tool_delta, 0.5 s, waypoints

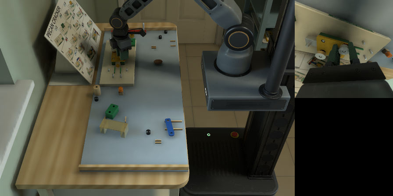R -133 946 1253, 0 100 0, 48 0 -87, 26. Base. Camera 1025, -2 70 72, 100 2 0

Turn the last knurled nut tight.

R499500500500500518474 B500500500
